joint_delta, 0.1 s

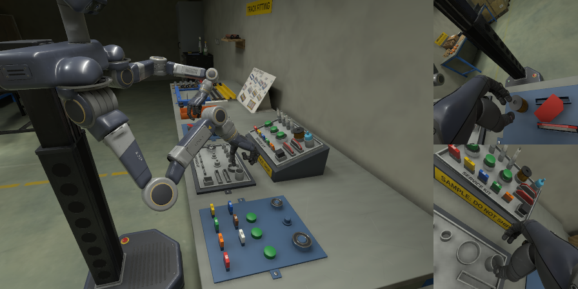R joints 33 40 -58 99 16 -87 33, 541 -142 72, 0 0 -100, 100 0 0, 54, tips 15 12 125, 24 81 125, 7 81 125, -10 40 66, -22 39 59. L joints 53 89 -99 71 118 -107 -132, 416 307 105, 0 0 -100, 89 46 0, 20, tips 15 -29 124, 24 -63 125, 7 -65 125, -9 -40 65, -22 -40 57. Torso joints 599. Base. Camera 286 -843 544, 19 86 -47, 98 -22 -1

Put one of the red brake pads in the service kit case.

R559509519473543533427501t500500500i500499500m500500500r500500500l500500500 L477525458458495484398503t500501500i500498500m500499500r500500501l500501503 T501
